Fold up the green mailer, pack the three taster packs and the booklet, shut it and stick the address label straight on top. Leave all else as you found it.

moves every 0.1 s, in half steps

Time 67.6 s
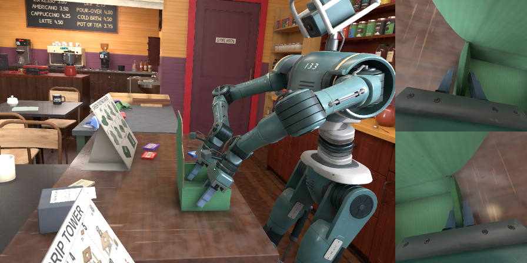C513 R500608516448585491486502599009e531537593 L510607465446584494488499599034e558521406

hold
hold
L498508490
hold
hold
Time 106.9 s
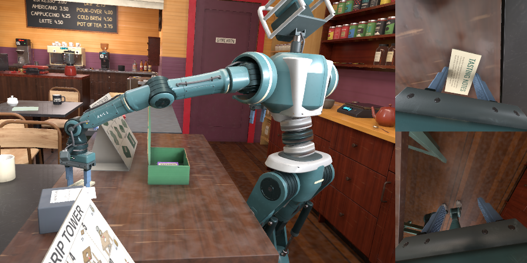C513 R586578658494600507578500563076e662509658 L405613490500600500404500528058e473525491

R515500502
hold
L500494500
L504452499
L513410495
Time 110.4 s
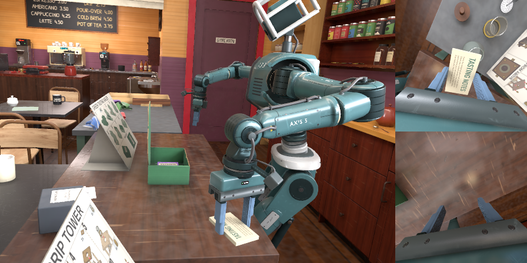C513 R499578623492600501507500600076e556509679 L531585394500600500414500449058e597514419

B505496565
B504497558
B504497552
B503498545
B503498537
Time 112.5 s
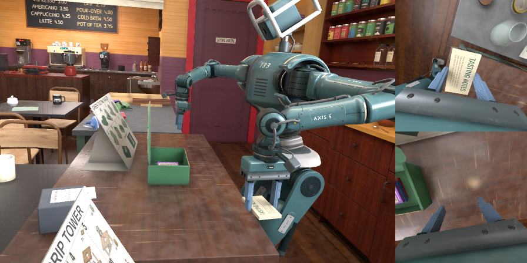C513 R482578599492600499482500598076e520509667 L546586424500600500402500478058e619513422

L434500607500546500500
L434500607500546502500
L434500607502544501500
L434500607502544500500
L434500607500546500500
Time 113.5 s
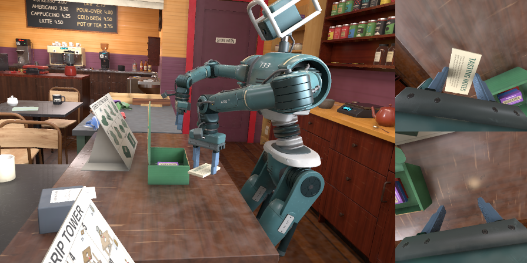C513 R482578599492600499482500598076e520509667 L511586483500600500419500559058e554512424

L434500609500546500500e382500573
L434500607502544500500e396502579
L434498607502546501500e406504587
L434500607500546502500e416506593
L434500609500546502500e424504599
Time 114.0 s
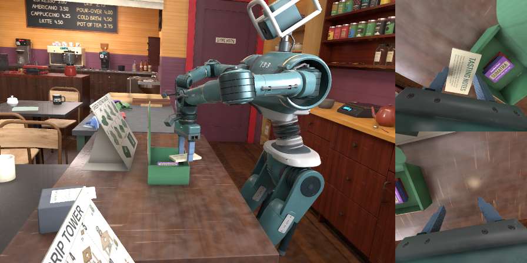C513 R482578599491600499482500598076e520509667 L494586512500600500451500587058e526513447

Re500502500 L434500609500544500500
L435498605500544500500
L440498597500540502500
L464502561500526502500
L483500525
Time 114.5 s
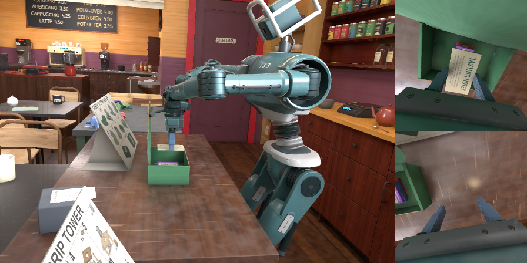C513 R481578599492600499482500598076e520509667 L480586538500600500485501599058e514515473

hold
hold
L500500498500500500500
hold
L500504498
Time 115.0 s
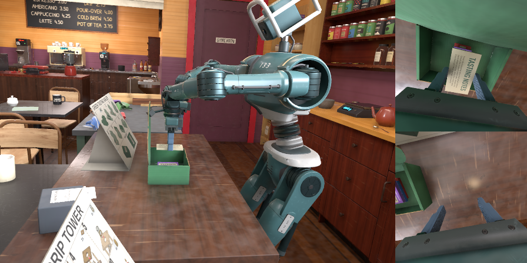C513 R482578599492600499482500598076e520509667 L479586538500600500486500599058e514515473

L494530493
L489556490
L492564494
L495558497500502500500
L498544500
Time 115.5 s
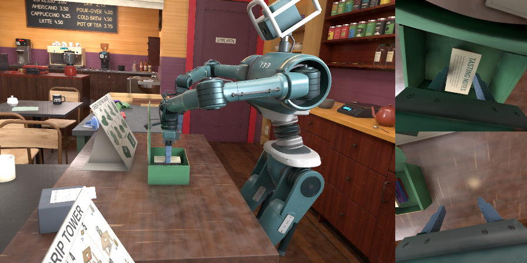C513 R482578599492600499482500598076e520509667 L477600537500600500487500599058e514522474

L500530502
L500514500
hold
hold
hold
R500500500500500500464 L500500500500500500516
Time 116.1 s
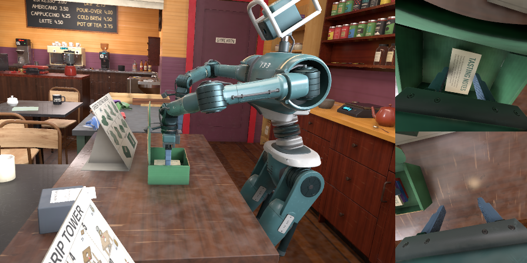C513 R482578599492600499482500598076e520509667 L477603537500600500487500599058e514525475

hold
hold
L500498500
hold
hold
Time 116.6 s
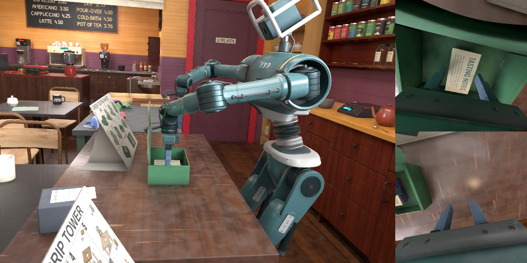C513 R482578599492600499482500598040e520509667 L477602537500600500487500599073e514524475

hold
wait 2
L500498500
L502470500
L501422498e498454484
L506394484503512503500e506436457
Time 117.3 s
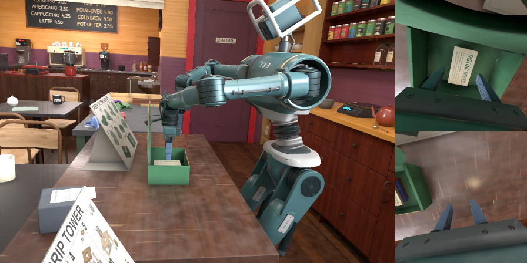C513 R481578599492600499482500598040e520509667 L478591537499600500488500599074e514520473

L515398459508528508500e519440429
L522410439511544512500
L527416425512552516500
R502504477499500504500 L526420423512556516500
R504508433499502511500 L519418429514558515500
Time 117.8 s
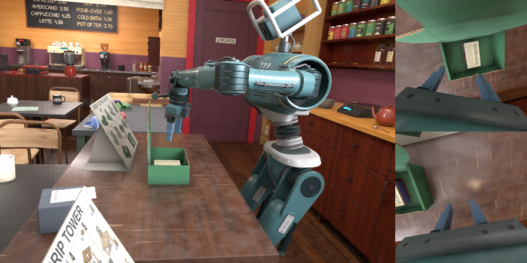C513 R482578596489599498483500598040e519510666 L483568519490598514532490594074e525508449

R506512402498502515500 L509414438514560515500
R508514391498502517500e434504424 L497410447514560515500
R506514393498502517500e433506414 L488410460514558515500
R507514395498502517500e438508408 L479412466513558517500
R506514393496504517500 L464430478513558517500
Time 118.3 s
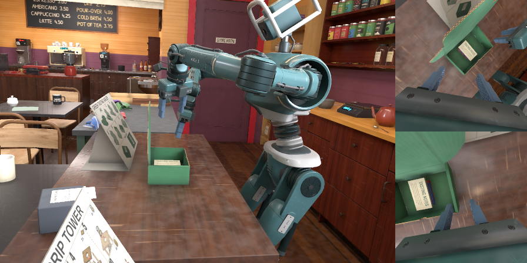C513 R484582567475597497485499599040e501511645 L480544507488593534578488562074e538504434

R506512393496504517500 L440452499515560517500
R506520410497502513500 L418474516514560515500e450508546
R508534440498500509500 L404486528513558517500e434508566
R509548471497500505500 L417508537510548516500e442514566
R510554491499500502500 L449542544506528509500e457524552
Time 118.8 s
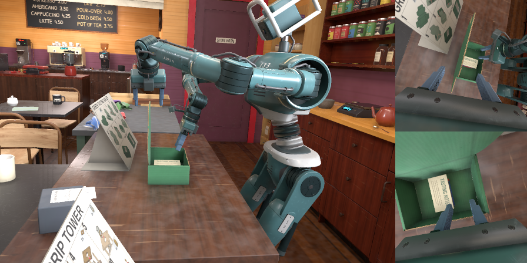C513 R486591550466594496487500599040e493518625 L460540513497587549599494516074e526506447

R511548501 L474562544503512505500
R513532503 L491564537
R513518503 L496546526
R506506500 L499520513
L501506504
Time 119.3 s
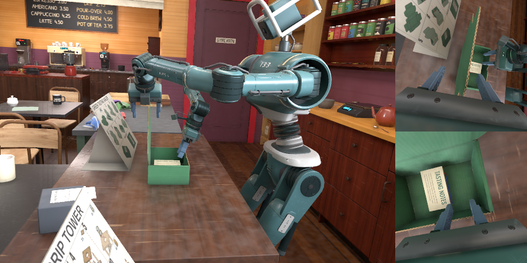C513 R489597550466594496487500599040e493523623 L458552521497586550599496513074e523512452

R500500500
hold
hold
L503500503500500500460
L510500506499500504460
L518502506494500526460
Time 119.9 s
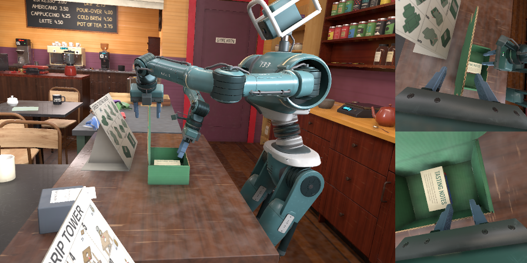C513 R489597550466594496487500599040e493523623 L459552521494587550599500514061e523512451

L526502504490500550460
L530502503491500562460e554496435
L530504505492500566460
L530506505489502565462
L531508507491502562500
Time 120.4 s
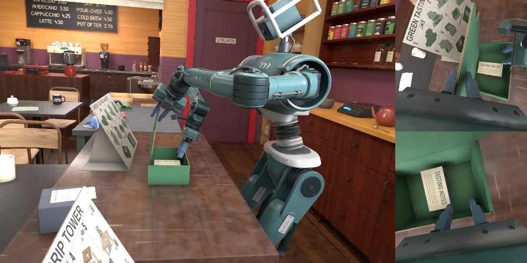C513 R489597550466594496487500599040e493523624 L467553522446573543583555511017e536513436

L528510505490502560500
L524512506490502560500e535578485
L520510505491500562500e542608494
L519512501491498562500e552622501
L516512500491498562500e557612506
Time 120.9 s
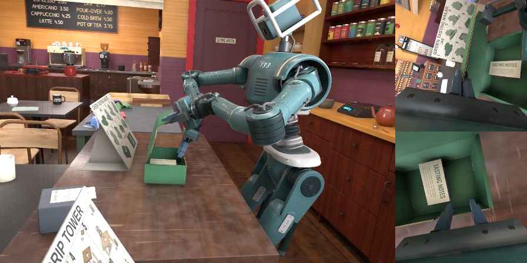C513 R489597550466594496487500599040e493523624 L474556524416537539542591505002e547534432

L515514500490498560500
L515516500492500558500
L513516501491500556500
L510516500491498556500
L510518500491498556500
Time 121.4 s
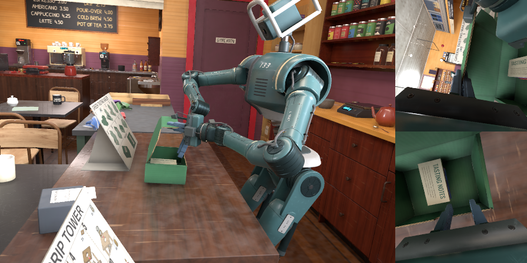C513 R489597550466594496487500599040e493523624 L478559524408492538491600499002e562556436

L508520500491498554500
L508518500491498546500
L504512501495500528500
hold
hold
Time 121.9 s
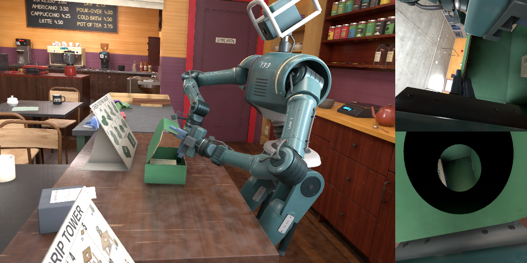C513 R489597550466594496487500599040e493523624 L479562524413470539465594495002e567563440

R500500500500500500505 L495494497502498483540
R500496500 L491488496506498466540
R500478506500498500500 L491486496508500457539
R499456511500496500500 L490486494507500453500e468452471
R500446515500494500500 L490486492506500451500e452434466
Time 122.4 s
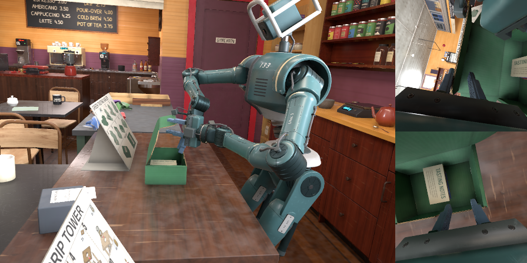C513 R489591552466594495485500599045e493520626 L477559523407499538499600500037e564558437

R499450521500490500500 L488488486508500449500
R498460533500478502500 L488490478509500444500
R497470546500470502500e523468566 L487488472508500442500
R497472552500466502500e529466575 L487488466508500442500
R495470555502460501500 L489490455509500444500
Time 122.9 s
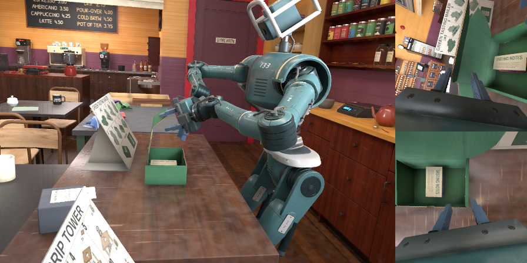C513 R488581562466593487461499592045e498511641 L473555516418542539547588506045e554537429

R494466559502456501500 L491492447509500446500
R489460556502452501500 L494490444509500454500
R479450548502446501500 L498492443506500468500
R469444541502442501500 L500500449504498468500
R464440538500440502500 L494508460501496454500
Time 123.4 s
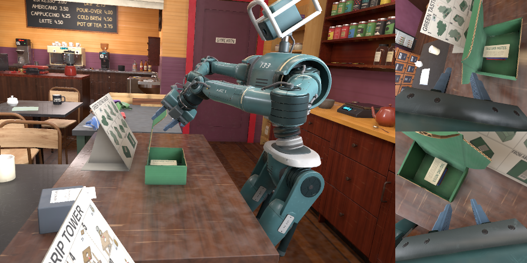C513 R482568576474593473423496563045e514505662 L472554501438567541576564510045e557520423

R461442534501440504500 L491510471498496443500
R458444531501440504500 L492508477497496439500
R453454518503440503500 L492506475497494439500
R439466497503440503500e473486476 L494504475498494441500e439476538
R426482477503440503500e452488454 L496502483499496455500e455480534
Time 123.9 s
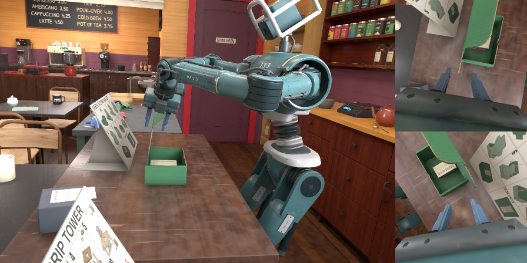C513 R468555580488592463401493514045e518502665 L469555494480591536598516513045e543514431

R417492465503442503500e439494439 L498502490501498477500
R435498469501454504500e449498443
R465498482501476504500e473496467 L500500500500500498500
Re494502493
L500498500
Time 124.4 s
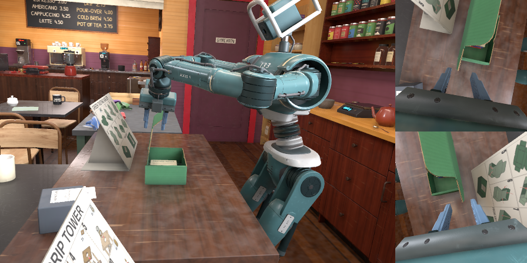C513 R457555575496592462401490487045e508501654 L469555494487592536599509513045e539512433

hold
R500500498500500500500
hold
hold
R496532484500500506495 L488532511500500506495
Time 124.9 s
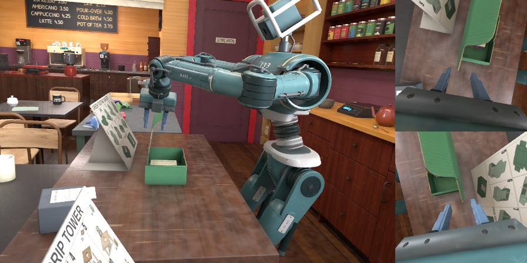C513 R457555575495592462401490487045e508501654 L469556494486592536599510513044e539512433

R494562468499500511500 L479562522499500511500
R495566470 L481566523
R495546481 L488546517
R498524490 L496524509
hold
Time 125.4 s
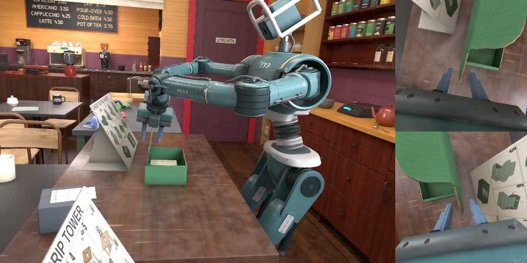C513 R456567569492592461402486487040e505506651 L465568498482592535598514513040e537518435

L500500500
hold
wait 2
R500500500500500500460 L500500500500500500460
hold
hold
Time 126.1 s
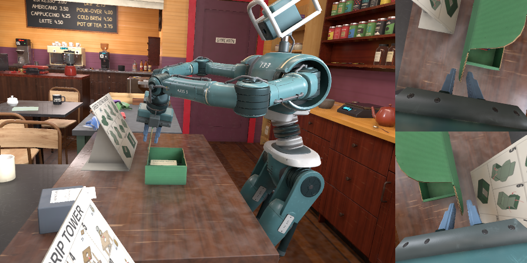C513 R456567569492592461402486487022e505506651 L465568498482592536598514513021e537518435

hold
hold
hold
hold
hold
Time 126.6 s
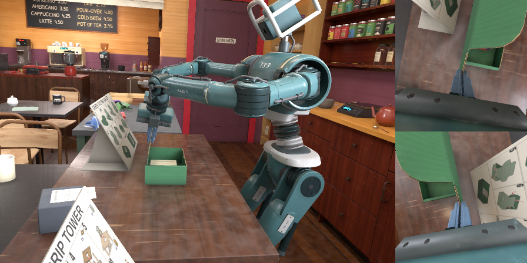C513 R456567569492592461402486487002e505506651 L465568498482592536598514513002e537518435

R506500499498516500500e506488507 L505500503502484501500
R518502500494546501500 L516502504507456502500
R526504498490566500500 L525504510509436504500e529492476
R529504493490572500500 L526504514511428501500e524496482
R528504489488572501500 L525504517511426501500e514502490
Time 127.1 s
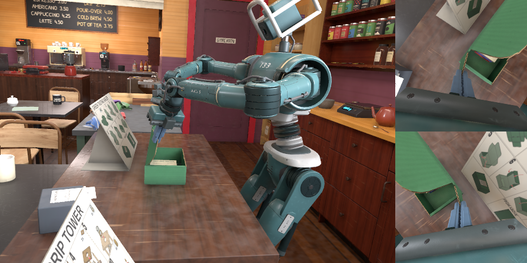C513 R461568568473589463408487536002e508504655 L470569500465589529580513558002e543518431

R527504485488574501500 L524504521511426503500e502504500
R527504483488572503500 L523506525512428505500
R528506479487572507500 L521508528513428509500
R527510477484572512500 L520510530514430513500
R527512475481570515500 L520512532515430519500
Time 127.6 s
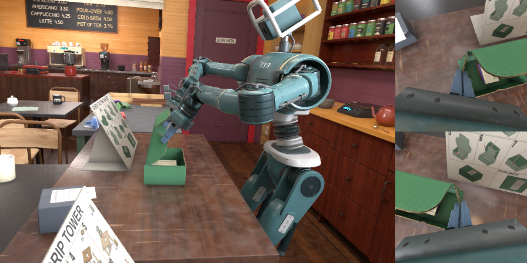C513 R469570564448583479452491587002e504506650 L476571506444583507525509596002e540522433

R529516474477568522500 L523518533516432525500
R532522471474566529500 L523524535518432533500
R532526478476550535500e468562421 L524526529515448537500
R526526487484524537500 L523528517505476538500
R524526496493504537500 L521528509497496536500e507536511
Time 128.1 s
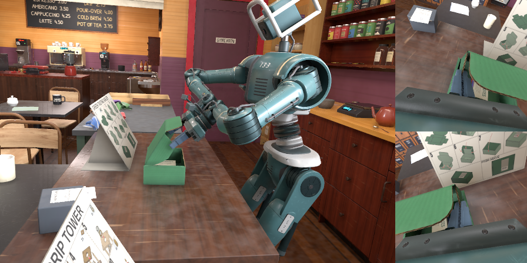C513 R476576560421562493494504600002e496520634 L482577512422561486480496598002e535538445

R522530499497498536500 L520530507494502532500
R518530500499498535500 L518532506494502532500
R516532498499498535500 L516532506492502533500
R516532496499498535500e510562473 L514534507492502533500
R514534497499498535500e518570481 L514534507492502533500
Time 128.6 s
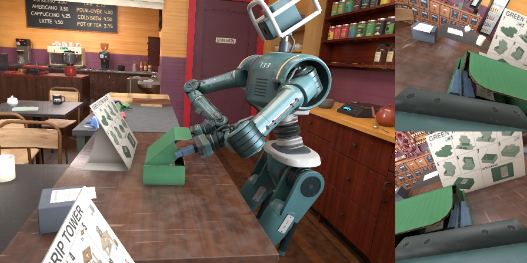C513 R480584560406533491493506600002e497535627 L486585512407533484481494598002e538548447

R512526497499496527500e519556487 L510526506494502526500
R507514496501498514500 L506514507
L501504506497502503500
R501502496502498501500
hold
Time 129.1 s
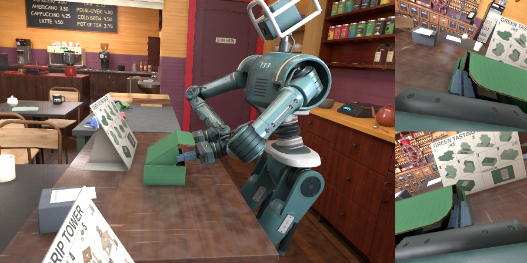C513 R481587560403524490492507599002e499542625 L488588513404524484482493598002e539552449

L499500504
R503500495502498501540
R507500496502498501540e504510501
R508500498502500501540e510516506
R506498500502500500540e511514510
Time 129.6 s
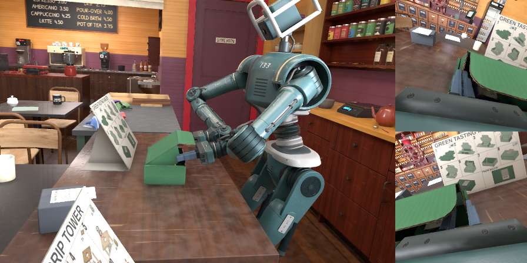C513 R482587560403524490491506599029e501544626 L488588513404525485483494598002e539552449

R516496513504498493540e514510530
R530494538505498480540e526506562
R523496566510496465533e539482606
R491502589515494451500
R474500585519486446500
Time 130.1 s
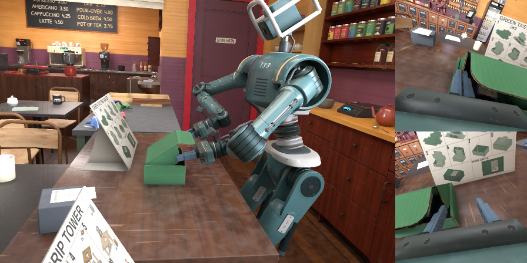C513 R484586575415552489487500599074e508539647 L488588513404525485483494598002e539552449

R477488557522476449500
R486478528524464457500
R489472507523456461500
R493470498524454463500
R493466498524452463500e505434511
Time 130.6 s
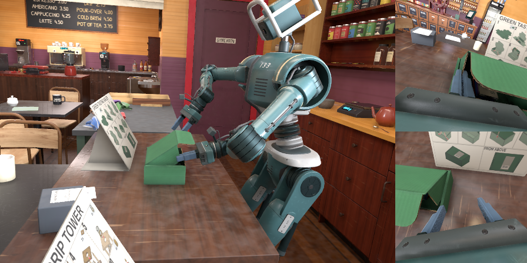C513 R481579580447582478450490586075e517515665 L488588513404525485483495598002e539552449

R496466499524450463500e498438499 Le500500498
R496466499524450465500
R498466499526450465500
R497464497526448465500
R502468483523446468500
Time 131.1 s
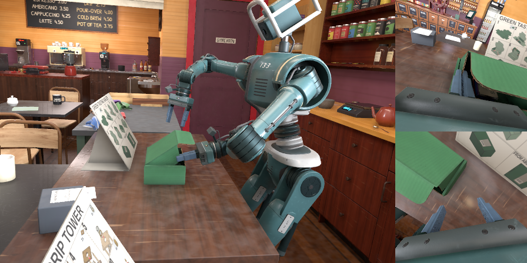C513 R479569580485597483414496552075e513502660 L488588513404525485483495598002e539552449

R505472464520444472500
R507476447517442477500
R508478434516440480500
R511482429516442480500e449484401
R512482425514446482500e455484396
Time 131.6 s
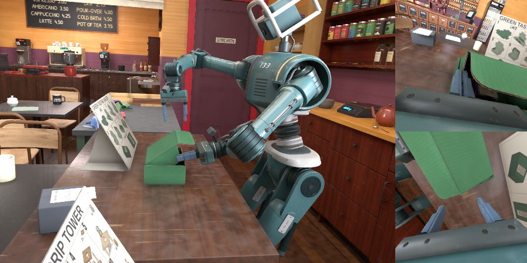C513 R482563563512599497401512501075e499497639 L488588513404525485483495598002e539552449

R513490412509460487500e464492396
R519504396505480495500e471500392
R525516387e478510394
R525522387e486512396
R519532413498500500500
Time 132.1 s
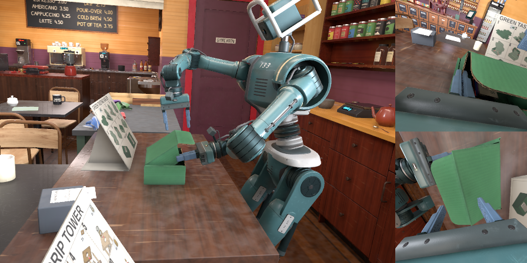C513 R488566535516599503402516487075e492497610 L487588513404524485483495598002e539552449

R511548452
R502546483
R499524496
hold
hold
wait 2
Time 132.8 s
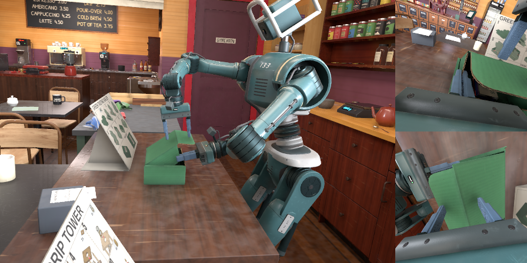C513 R488573531516599502402516487075e491502604 L487588513404524485483495598002e539552449

R500508502 L500500500500500500518
R500516502
R500514500501500498500 L504498501
L513496501
R500500500500500500500 L533492494502504493500
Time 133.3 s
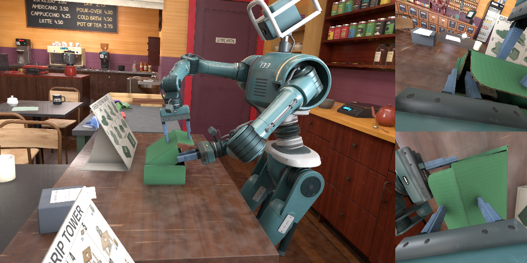C513 R488575531517598502402517487075e491504603 L489588513404525485483495598020e539552449

R500500500 L549488482506510482500e524474455
L530492455508518467500e539430416
L502498432511524454500e561390390
L487498425516526447500e579374396
L483496432518526446500e582384422
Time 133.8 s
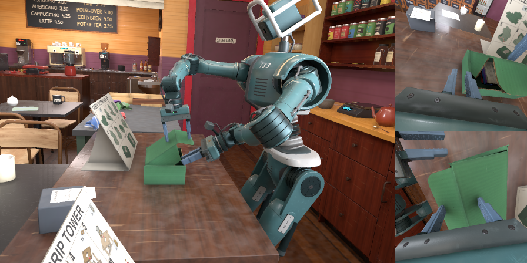C513 R488575531517599502402517487075e491503603 L493586500417555503497490599020e552532428

L474492455521520452500e552404454
L467492473522516457500e516418482
L465492484523512461500e491428498
Re500500500 L466492488522510466500e484442504
L469492491519508468500e478456512
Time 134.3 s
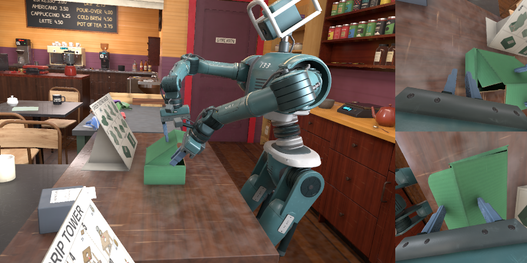C513 R488575531517599502402517487075e491504603 L485584492445579527504471596020e557510422

L467492492517508469500e474472513
L461494493519508468500e472496513
L456496497521508468500e468520514
L451498502523508468500e456534523
L437508512527508468500e439548538
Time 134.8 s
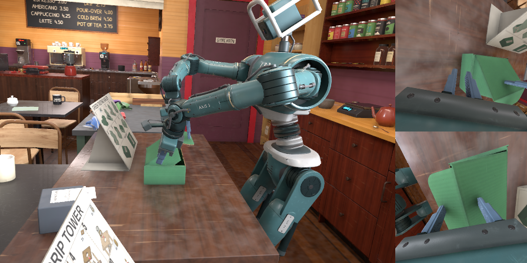C513 R488575531517599502402517487075e491503603 L473582490472585544500454589020e549511427

L418516520530506472500e421554557
L415526531529504474500
L420536543524502480500
L443552562515500486500
L470566578
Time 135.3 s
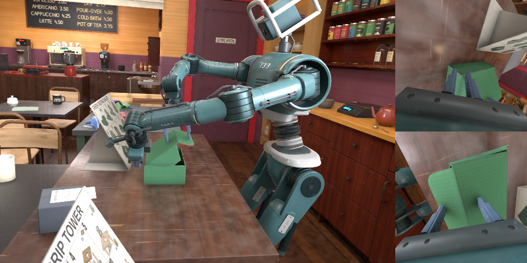C513 R488575531517599502402517487075e491504603 L454590501492577564491436576020e528526447

L489566579
L497554569e483522539
L507538552
L516524539
R500508500498500509500 L514512523
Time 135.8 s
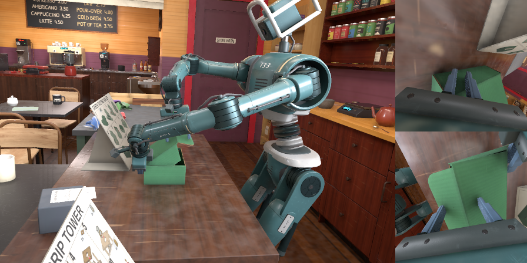C513 R488575531517599502402517487075e491504603 L455603518492577564490436576020e524533456

R496516499497500519500 L506504509
R494520500497500528500e502482500
R494522500498500532500
R491520498496498532500
R487518497495498530500
